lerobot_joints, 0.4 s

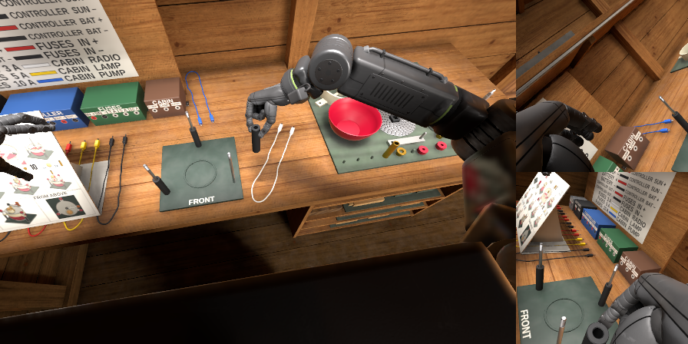R joints 65 48 -67 115 85 -59 24, 449 -54 1055, -29 28 -91, 71 70 -1, 7, tips 13 24 105, 13 51 106, 6 37 56, -8 34 50, -18 34 45. L joints -27 55 44 126 91 -57 -21, 419 362 1101, 37 -21 -91, -79 45 -42, 81, tips 13 10 103, 18 -89 104, 3 -90 105, -11 -90 102, -24 -88 86. Torso joints 790. Base. Camera 119 -9 1443, 49 -7 -87, -15 -99 0
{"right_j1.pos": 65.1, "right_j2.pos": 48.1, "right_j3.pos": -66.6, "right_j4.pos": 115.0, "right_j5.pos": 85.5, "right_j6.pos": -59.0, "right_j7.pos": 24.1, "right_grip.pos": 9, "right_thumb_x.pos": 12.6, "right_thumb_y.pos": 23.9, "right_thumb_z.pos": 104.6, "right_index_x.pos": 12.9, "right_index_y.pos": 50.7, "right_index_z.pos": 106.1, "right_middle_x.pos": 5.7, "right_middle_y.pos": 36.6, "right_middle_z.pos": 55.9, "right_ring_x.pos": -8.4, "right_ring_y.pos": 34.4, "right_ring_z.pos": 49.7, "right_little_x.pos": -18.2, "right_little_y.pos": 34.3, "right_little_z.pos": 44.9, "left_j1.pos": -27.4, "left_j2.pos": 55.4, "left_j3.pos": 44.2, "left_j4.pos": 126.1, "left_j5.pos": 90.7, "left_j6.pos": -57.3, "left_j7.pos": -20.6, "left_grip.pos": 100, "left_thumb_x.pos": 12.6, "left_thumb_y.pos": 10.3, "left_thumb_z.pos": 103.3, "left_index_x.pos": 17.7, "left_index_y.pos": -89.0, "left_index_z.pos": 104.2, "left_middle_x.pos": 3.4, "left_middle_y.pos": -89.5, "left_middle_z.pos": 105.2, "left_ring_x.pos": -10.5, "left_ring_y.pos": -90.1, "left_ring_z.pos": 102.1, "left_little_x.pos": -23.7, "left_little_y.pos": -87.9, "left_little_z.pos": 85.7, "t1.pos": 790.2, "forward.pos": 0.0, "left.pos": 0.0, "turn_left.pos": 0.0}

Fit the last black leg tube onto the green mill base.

{"right_j1.pos": 68.1, "right_j2.pos": 36.9, "right_j3.pos": -68.2, "right_j4.pos": 112.3, "right_j5.pos": 81.3, "right_j6.pos": -61.2, "right_j7.pos": 30.2, "right_grip.pos": 0, "right_thumb_x.pos": 12.8, "right_thumb_y.pos": 31.0, "right_thumb_z.pos": 103.0, "right_index_x.pos": 13.9, "right_index_y.pos": 42.7, "right_index_z.pos": 103.8, "right_middle_x.pos": 5.7, "right_middle_y.pos": 36.5, "right_middle_z.pos": 56.4, "right_ring_x.pos": -8.5, "right_ring_y.pos": 34.6, "right_ring_z.pos": 49.6, "right_little_x.pos": -17.9, "right_little_y.pos": 34.3, "right_little_z.pos": 44.8, "left_j1.pos": -27.4, "left_j2.pos": 55.3, "left_j3.pos": 44.3, "left_j4.pos": 126.1, "left_j5.pos": 90.7, "left_j6.pos": -57.3, "left_j7.pos": -20.6, "left_grip.pos": 100, "left_thumb_x.pos": 12.6, "left_thumb_y.pos": 10.3, "left_thumb_z.pos": 103.3, "left_index_x.pos": 17.7, "left_index_y.pos": -89.0, "left_index_z.pos": 104.3, "left_middle_x.pos": 3.4, "left_middle_y.pos": -89.5, "left_middle_z.pos": 105.2, "left_ring_x.pos": -10.5, "left_ring_y.pos": -90.1, "left_ring_z.pos": 102.1, "left_little_x.pos": -23.7, "left_little_y.pos": -87.9, "left_little_z.pos": 85.7, "t1.pos": 790.2, "forward.pos": 0.0, "left.pos": 0.0, "turn_left.pos": 0.0}
